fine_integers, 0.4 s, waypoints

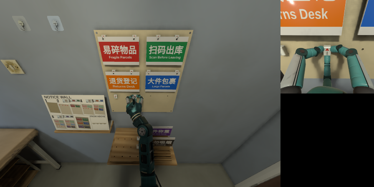R 37 620 357, 7 100 3, 86 -5 -50, 20, tips 0 -18 151, 16 9 151, -15 9 151. Base. Head 86 33. Camera 36 91 734, 6 84 -55, 100 -7 0
3740,61955,35679,-14237,-7554,-8769,1959,0,-1845,15097,1568,905,15052,-1535,886,15062,0,0,0,15010,5761

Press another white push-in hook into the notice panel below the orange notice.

3698,61356,35679,-14212,-7442,-8897,487,0,440,13813,-1123,-690,13083,1270,-717,13091,-18,0,-6,15004,5762
